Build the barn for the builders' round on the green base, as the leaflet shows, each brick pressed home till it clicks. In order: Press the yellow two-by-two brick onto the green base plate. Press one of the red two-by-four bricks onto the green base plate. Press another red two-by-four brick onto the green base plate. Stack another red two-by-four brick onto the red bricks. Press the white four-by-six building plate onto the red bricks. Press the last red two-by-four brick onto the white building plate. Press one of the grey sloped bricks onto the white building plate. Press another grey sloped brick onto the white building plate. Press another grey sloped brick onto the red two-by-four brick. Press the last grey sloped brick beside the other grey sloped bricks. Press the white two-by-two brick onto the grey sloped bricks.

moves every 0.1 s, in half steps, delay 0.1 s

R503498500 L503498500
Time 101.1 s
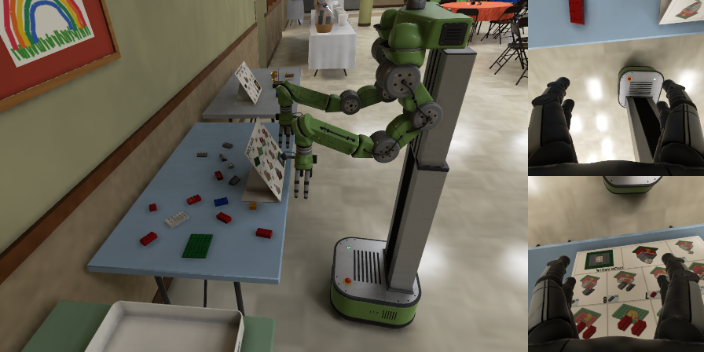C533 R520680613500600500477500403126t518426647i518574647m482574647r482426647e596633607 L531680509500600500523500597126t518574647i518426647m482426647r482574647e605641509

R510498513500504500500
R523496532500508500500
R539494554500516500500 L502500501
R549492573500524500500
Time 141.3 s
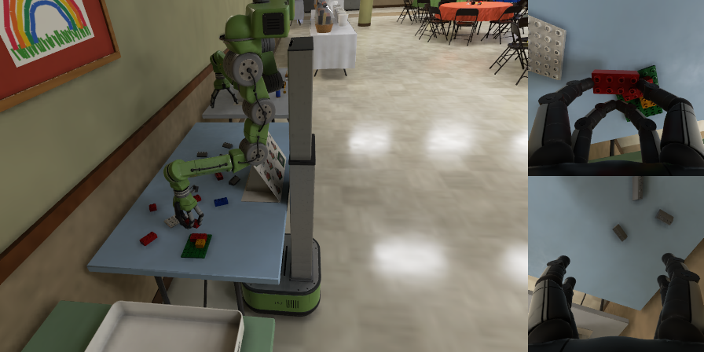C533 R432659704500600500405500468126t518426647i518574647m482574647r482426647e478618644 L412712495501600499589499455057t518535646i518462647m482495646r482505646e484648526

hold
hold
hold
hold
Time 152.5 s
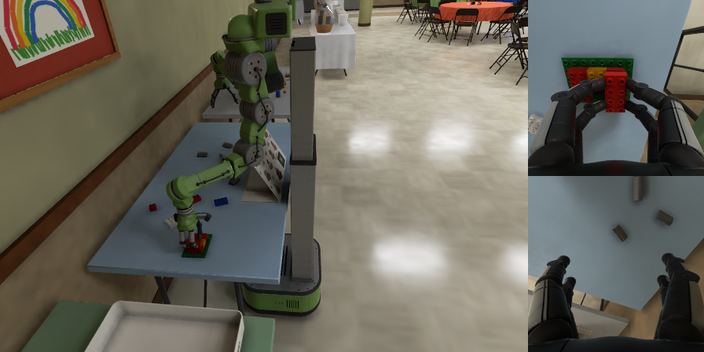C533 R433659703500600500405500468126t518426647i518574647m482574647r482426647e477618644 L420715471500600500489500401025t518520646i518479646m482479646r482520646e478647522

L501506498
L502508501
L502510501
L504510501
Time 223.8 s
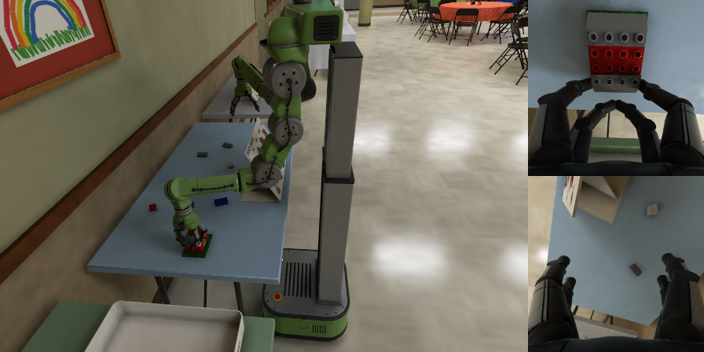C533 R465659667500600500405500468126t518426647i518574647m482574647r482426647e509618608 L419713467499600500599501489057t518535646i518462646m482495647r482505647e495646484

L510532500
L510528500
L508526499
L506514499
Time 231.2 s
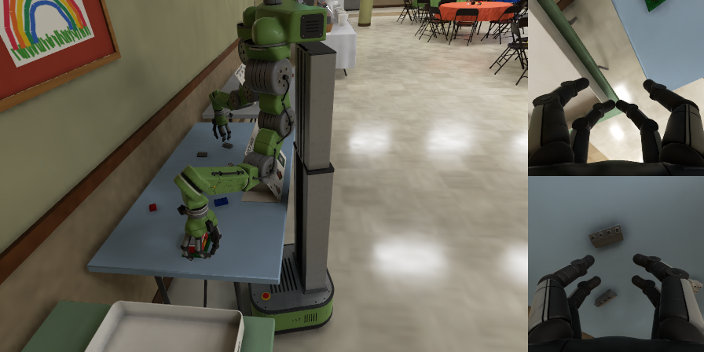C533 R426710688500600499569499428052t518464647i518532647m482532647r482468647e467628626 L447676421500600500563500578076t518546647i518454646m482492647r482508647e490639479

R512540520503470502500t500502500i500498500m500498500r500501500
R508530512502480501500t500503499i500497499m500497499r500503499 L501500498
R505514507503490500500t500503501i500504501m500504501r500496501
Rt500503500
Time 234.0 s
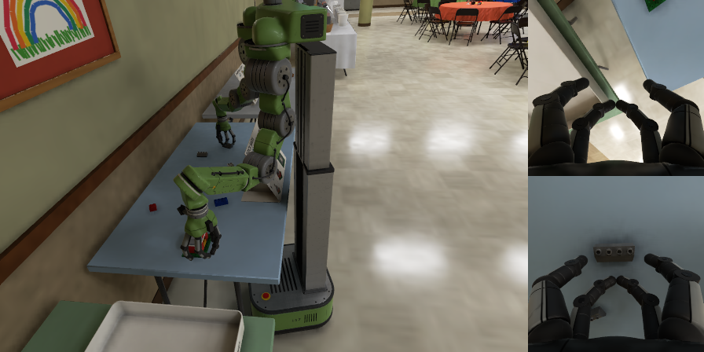C533 R428720693500600500583500445080t518452647i518548647m482508647r482492647e465628632 L447676421500600500563500578076t518546647i518454646m482492647r482508647e490639479

R499526502t500505500i500495500
R502514501t500505500i500495500r500502499
R504504498t500505500i500495500
Rt500505500i500495500
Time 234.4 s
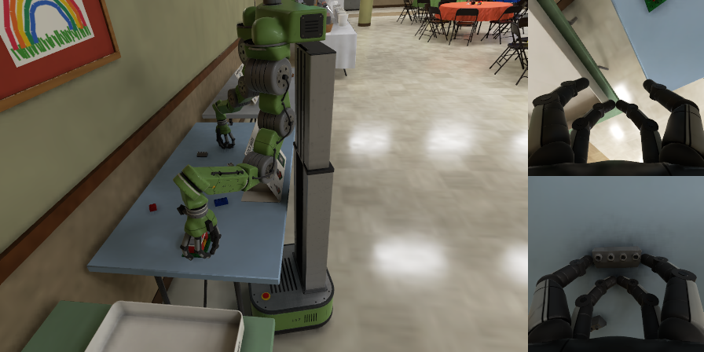C533 R427725693500600500583500445065t518461647i518541647m482507647r482494647e463628634 L447676421500600500563500578076t518546647i518454646m482492647r482508647e490639479

Rt500505500i500495500
Ri500493500m500492497r500508497
Rt500514497i500478496m500479489r500521489
Rt500524493i500465490m500469480r500532479
Rt500527492i500462488m500466477r500534476
R501494498t500527492i500461487m500465476r500535476
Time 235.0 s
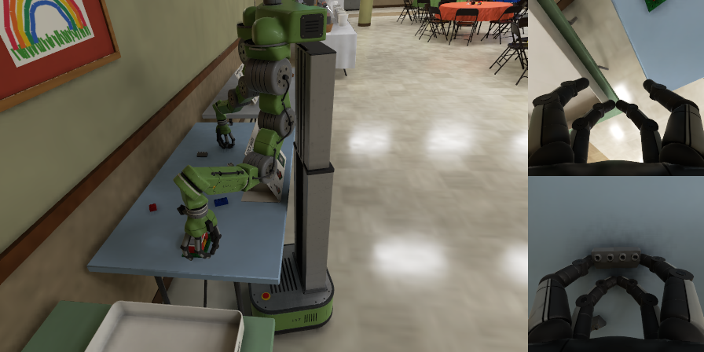C533 R427725693500600500583500445058t518464646i518538646m482506646r482496647e463628634 L447676421500600500563500578076t518546647i518454646m482492647r482508647e490639479

R500480490499496502500
R497466478499492502500m500465477e510496475 Le500502500
R489464450500484500500
R481470421500472500500
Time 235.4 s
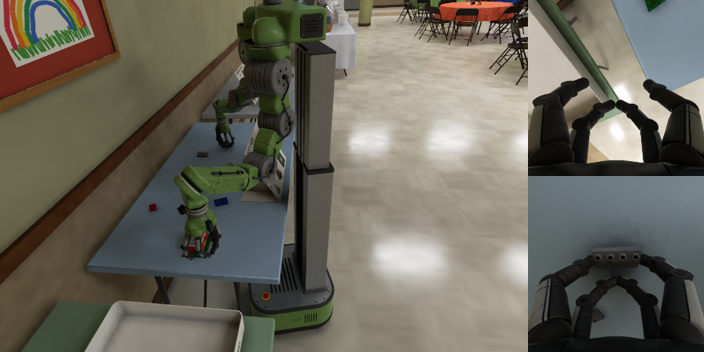C533 R427722691499600500585500447057t518465646i518538646m482505646r482496646e465628631 L447676421500600500563500578076t518546647i518454646m482492647r482508647e490639479

R479478398500462500500
R476484386500456500500
R472488381498450499500
R472490381497444500500
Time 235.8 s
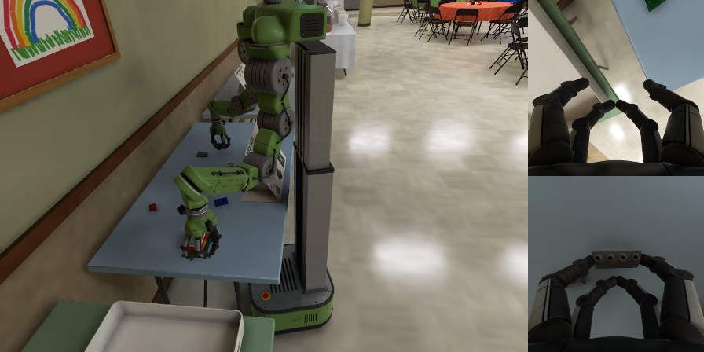C533 R422716670500600501596501471057t518465646i518538646m482505646r482496646e470631614 L447676421500600500563500578076t518546647i518454646m482492647r482508647e490639479

R474492382497442500500
R472492381497440500500
R471492382497436500500
R472492381497434500500
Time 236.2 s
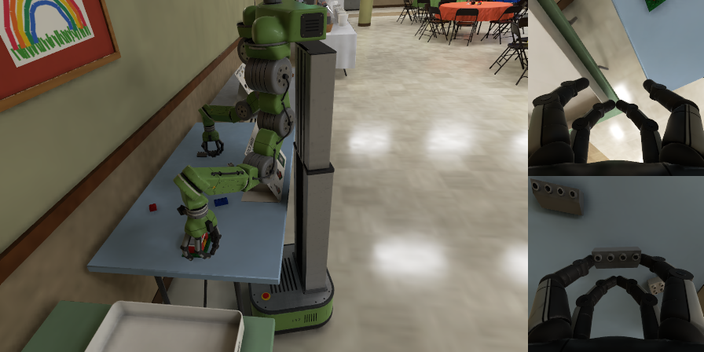C533 R415714644500600501599500515057t518465646i518538646m482505646r482496646e476632601 L447676421500600500563500578076t518546647i518454646m482492647r482508647e490639479

R474490379499434502500
R472490381499432502500
R474492382497430500500
R477492382497428500500
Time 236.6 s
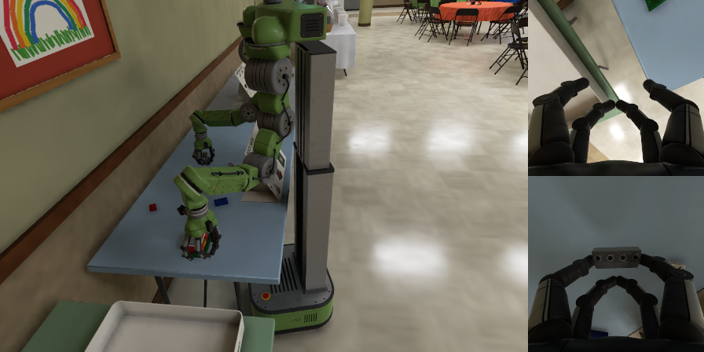C533 R409712618500600501579500561057t518465646i518538646m482505646r482496646e481631595 L447676421500600500563500578076t518546647i518454646m482492647r482508647e490639479

R484490379497426500500
R492490378497428500500
R499490379497428500500
R508490378497428500500
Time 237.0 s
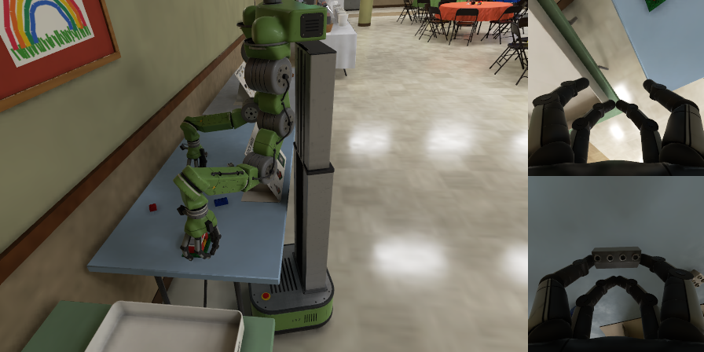C533 R405710592500600501536499593057t518465646i518538646m482505646r482496646e480630592 L447676421500600500563500578076t518546647i518454646m482492647r482508647e490639479

R515490379497428500500
R519490380497428500500
R522490379497428500500
R524490381498432499500
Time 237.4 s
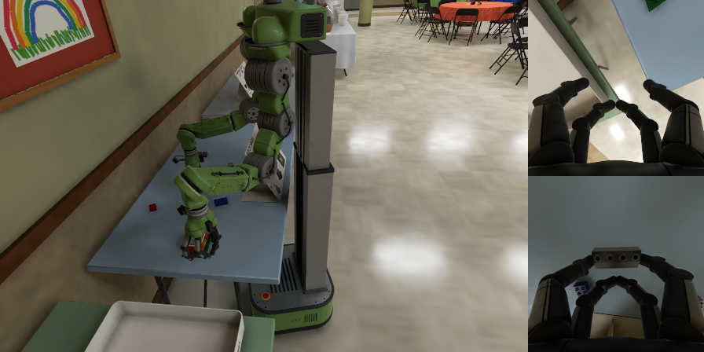C533 R407707565499600501482499598057t518465646i518538646m482505646r482496646e479629589 L447676420500600500563500578076t518546647i518454646m482492647r482508647e490639479

R527490380498434499500
R527490380496434499500
R525490379496436499500
R524490381498438499500
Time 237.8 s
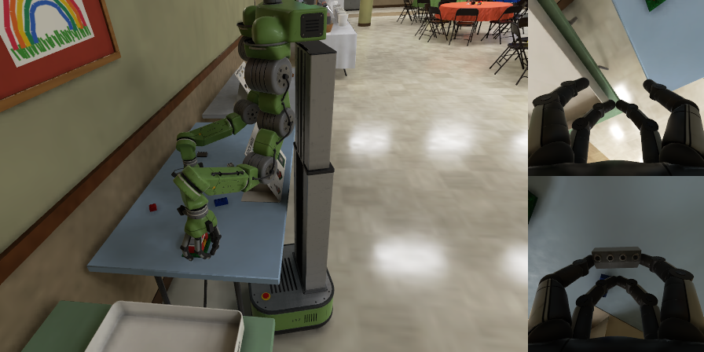C533 R412705539499600501436499577057t518465646i518538646m482505646r482496646e475628582 L447676420500600500563500578076t518546647i518454646m482492647r482508647e490639479

R525490382498442499500
R525490382498446499500
R524490386497450500500
R521490397497456500500e475466429 Le500502500
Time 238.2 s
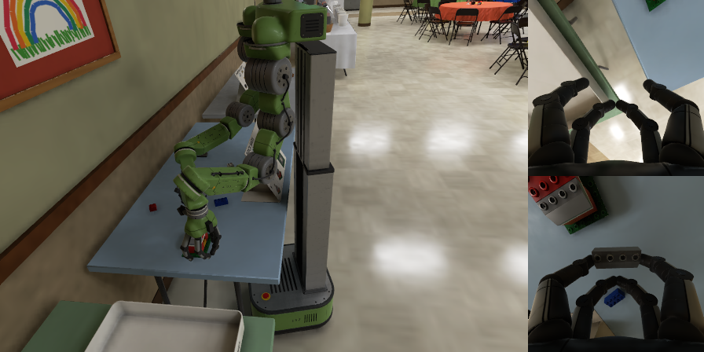C533 R417704513500600501409499543057t518465646i518538646m482505646r482496646e468625569 L447676420500600500563500578076t518546647i518454646m482492647r482508647e490639479

R519494413497466500500e478468434
R516498428497474500500e484480443
R514504447498480499500
R509506466497486500500
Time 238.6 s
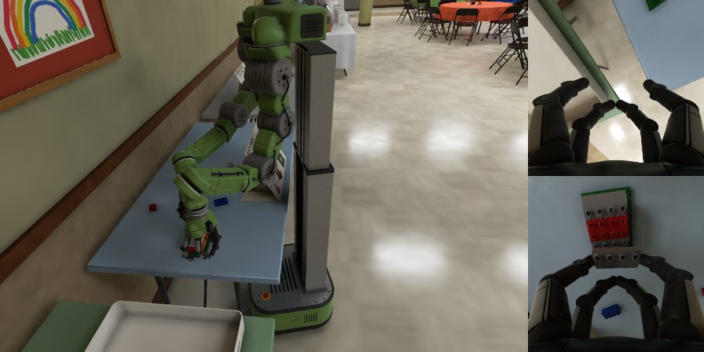C533 R421703493499600501401499517057t518465646i518538646m482505646r482496646e463620554 L447676420500600500563500578076t518546647i518454646m482492647r482508647e490640479

R505504484497494500500
hold
R502498501
hold
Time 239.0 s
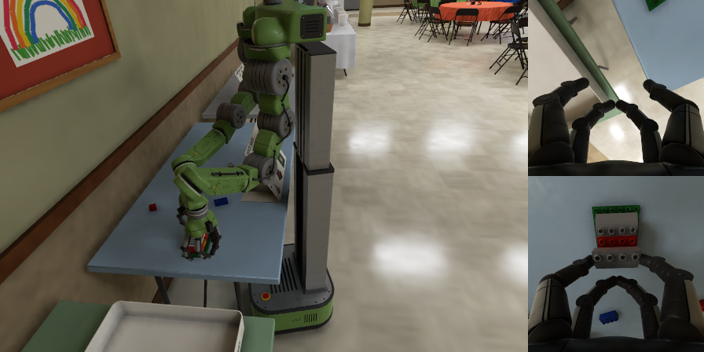C533 R422704488500600500401500510057t518465646i518538646m482505646r482496646e462619550 L447676420500600500563500578076t518546647i518454646m482492647r482508647e490640479

hold
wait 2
R502498504
hold
hold
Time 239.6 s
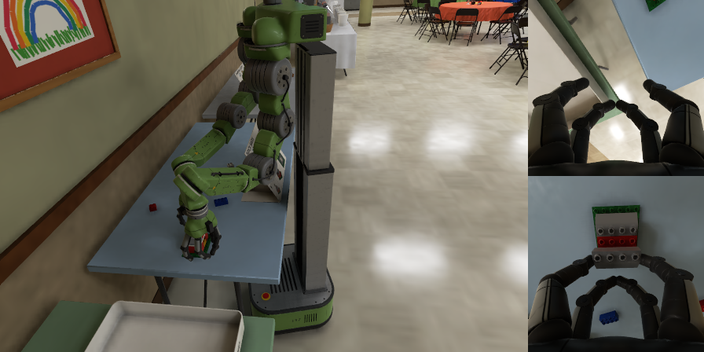C533 R422704488500600500401500511057t518465646i518538646m482505646r482496646e462619550 L447676420500600500563500578076t518546647i518454646m482492647r482508647e490640479

hold
R499500504500498500500
R501502506
R501508506
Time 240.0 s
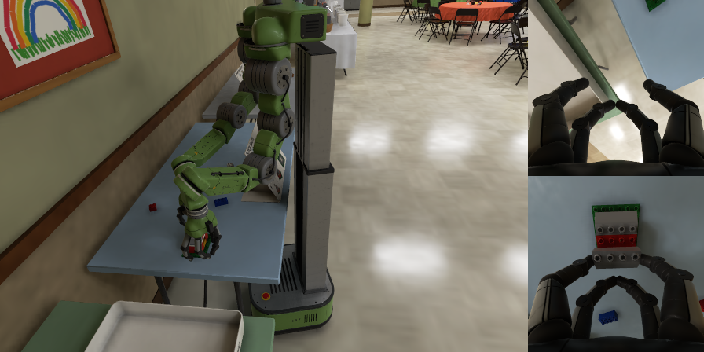C533 R422704488500600500400500510057t518465646i518538646m482505646r482496646e462619551 L447676420500600500563500578076t518546647i518454646m482492647r482508647e490640479

R500512503
R502510501
R503510502
R502508504
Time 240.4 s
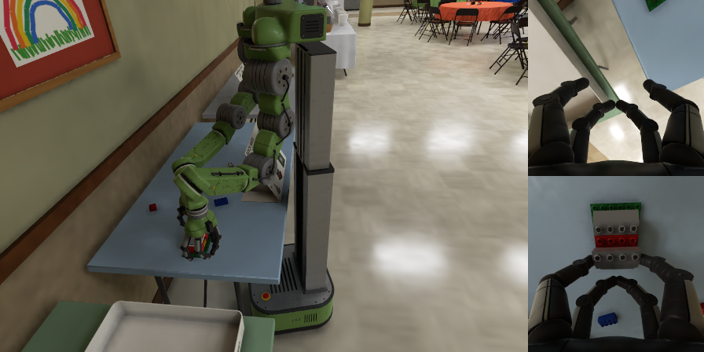C533 R422707488500600500400500510057t518465646i518538646m482505646r482496646e462619550 L447676420500600500563500578076t518546647i518454646m482492647r482508647e490640479

R502508504
R503514505
R505520507
R504526508
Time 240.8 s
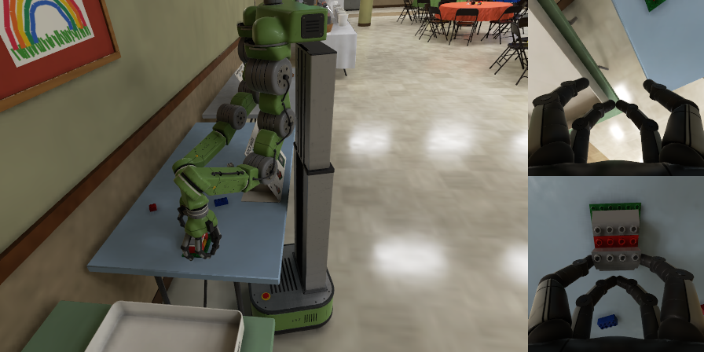C533 R422708488499600499400499510057t518465646i518538646m482505646r482496646e462620550 L447676421499600500563500578076t518546647i518454646m482492647r482508647e490640479

R505530509
R505526509
hold
R504512508
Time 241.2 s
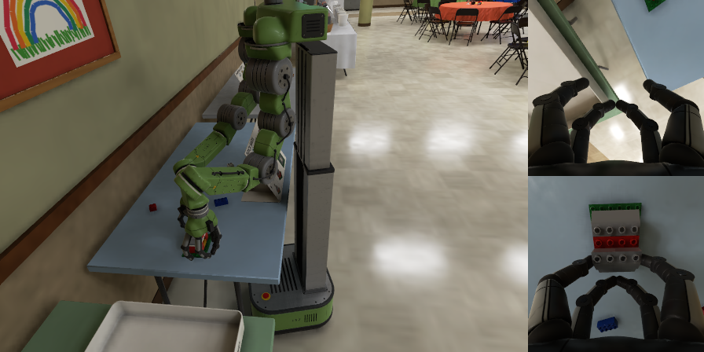C533 R422709488499600498400499510057t518465646i518538645m482505646r482496646e462621550 L447676421499600500563500578076t518546647i518454646m482492647r482508647e490640479

R502500504
R502500504
hold
hold
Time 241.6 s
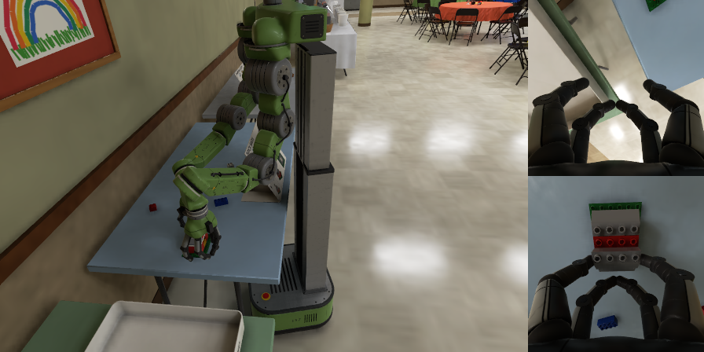C533 R422708488500600499400500510057t518465646i518538646m482505646r482496646e462620550 L447676420500600500563500578076t518546647i518454646m482492647r482508647e490640479

hold
Rt500503499i500486498m500485492r500516491
Rt500478499i500514500m500503500r500496500
Rt500476499
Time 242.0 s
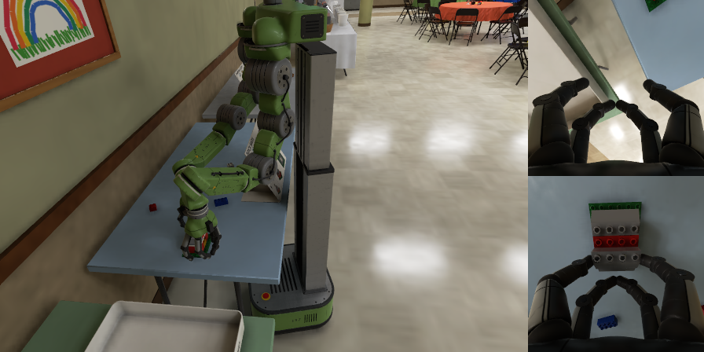C533 R422708488500600499400500510059t518463646i518538646m482506647r482495646e462620550 L447676420500600500563500578076t518546647i518454646m482492647r482508647e490640479

Rt500477498
Rt500498500i500508500
Rt500508501i500501500
Rt500510502i500498500
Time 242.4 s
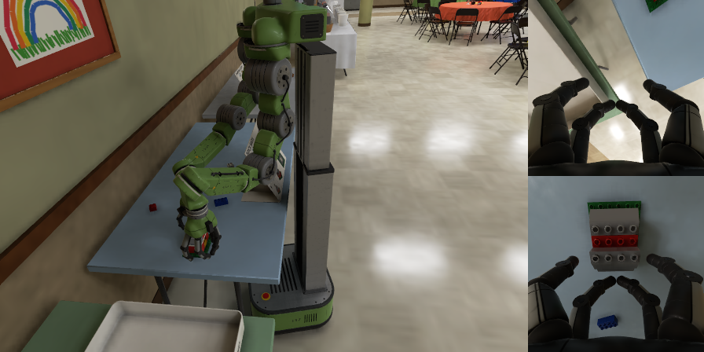C533 R422709489500600500400500510094t518442645i518552646m482508646r482492646e462620550 L447676420500600500563500578076t518546647i518454646m482492647r482508647e490640479

Rt500506501
hold
hold
R500476503i500499501
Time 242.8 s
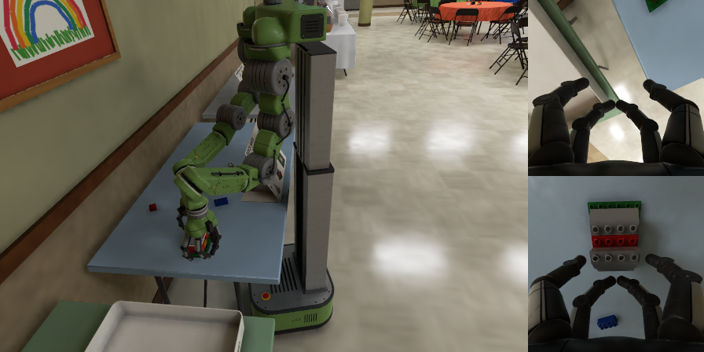C533 R422709489500600500400500510084t518450646i518550646m482508646r482492646e462620550 L447676420500600500563500578076t518546647i518454646m482492647r482508647e490640479

R500452510500502500500
R497444536500512500500
R493448563500524500500
R489468591500534500500
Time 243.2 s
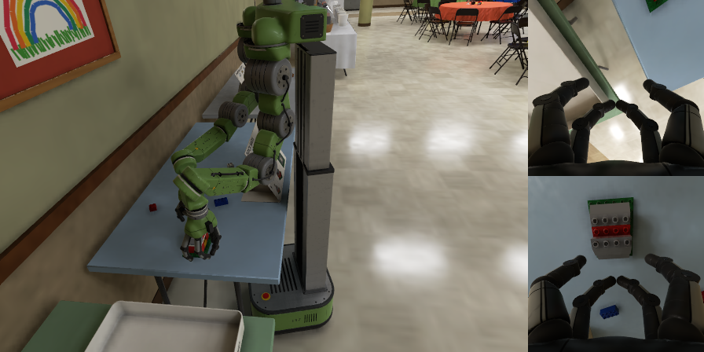C533 R421699493499600499401500516083t518450646i518549647m482508646r482492646e464619555 L447676420500600500563500578076t518546647i518454646m482492647r482508647e490640479

R485488608501542498500
R482504616501548498500
R482512616503552500500
R484516616503556500500e526510557
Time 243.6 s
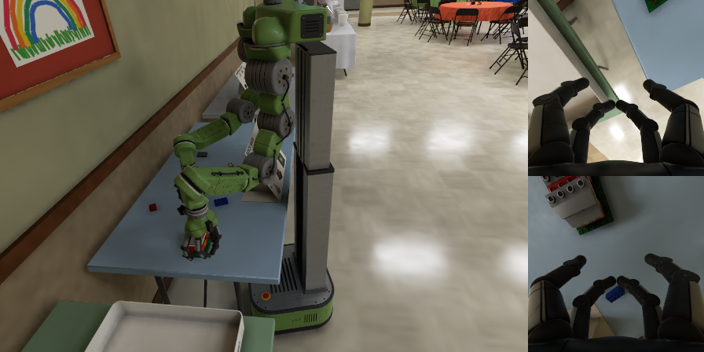C533 R417697516500600499412500547083t518450646i518549647m482508646r482492646e469622571 L447676421500600500563500578076t518546647i518454646m482492647r482508647e490640479

R483516614503558500500e527506552
R482514616501560498500e527508547
R483514617501562498500e526510541
R483516617503564500500e527508534
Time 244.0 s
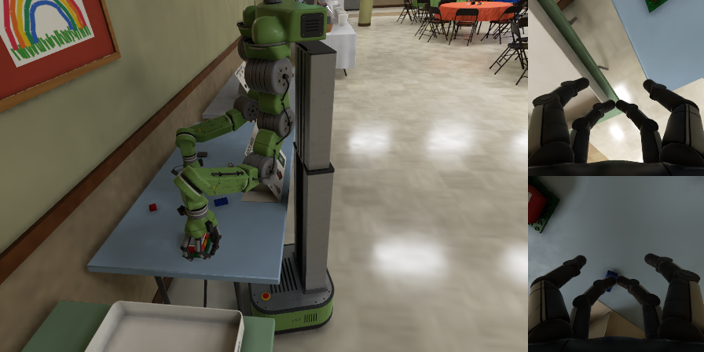C533 R413700541500600499441501580083t518450646i518549647m482508646r482492646e476624583 L447676420500600500563500578076t518546647i518454646m482492647r482508647e490640479

R483516617503566500500e523506529
R484516616502566501500e518506522
R484516616502568501500
R484516616503570500500
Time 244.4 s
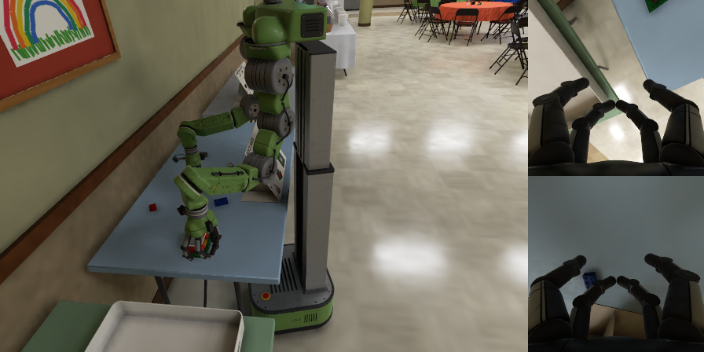C533 R409703566500600499486501599083t518450646i518549647m482508646r482492646e481626590 L447676420500600500563500578076t518546647i518454646m482492647r482508647e490640479

R483514614503568500500
R482514616503568500500
R483516617503568500500
R483514617503568500500
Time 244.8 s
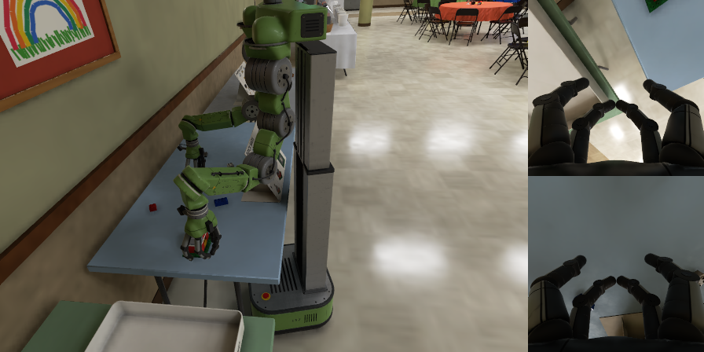C533 R405706591500600499537501593083t518450646i518549647m482508646r482492646e481628592 L447676420500600500563500578076t518546647i518454646m482492647r482508647e490640479

R484514616503566500500
R484514616502564501500
R484514616502564501500
R483514614503562500500
